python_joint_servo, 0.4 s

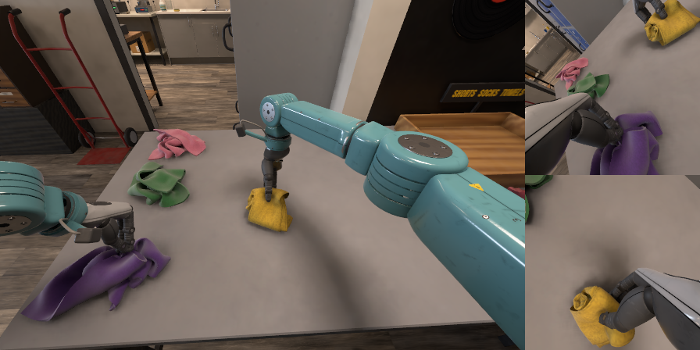R joints 97 -3 -89 37 94 -94 45, 549 -16 868, -74 6 -67, 67 -5 -74, 13, tips 15 31 125, 21 60 126, 4 59 126. L joints 89 78 -82 139 66 -77 59, 397 284 883, -24 2 -97, -97 6 24, 0, tips 14 -46 124, 22 -48 125, 4 -44 124. Torso joints 222. Base. Head 0 43. Camera 187 0 1281, 73 0 -68, 0 -100 0
right.servo_j([1.691, -0.051, -1.560, 0.652, 1.646, -1.645, 0.789])
right.gripper.move(0.013)
right.move_thumb(0.015, 0.031, 0.125)
right.move_index(0.021, 0.060, 0.126)
right.move_middle(0.004, 0.059, 0.126)
left.servo_j([1.554, 1.365, -1.426, 2.421, 1.144, -1.341, 1.029])
left.gripper.move(0.000)
left.move_thumb(0.014, -0.046, 0.124)
left.move_index(0.022, -0.048, 0.125)
left.move_middle(0.004, -0.044, 0.124)
torso.move(0.222)
base.move(0.000, 0.000, 0.000)
head.move(0.000, 0.749)

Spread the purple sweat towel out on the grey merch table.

right.servo_j([1.691, -0.052, -1.560, 0.650, 1.646, -1.645, 0.787])
right.gripper.move(0.000)
right.move_thumb(0.015, 0.034, 0.125)
right.move_index(0.021, 0.058, 0.124)
right.move_middle(0.004, 0.058, 0.125)
left.servo_j([1.606, 1.416, -1.353, 2.498, 1.158, -1.355, 1.053])
left.move_thumb(0.019, -0.075, 0.108)
left.move_index(0.019, -0.027, 0.114)
left.move_middle(0.006, -0.036, 0.119)
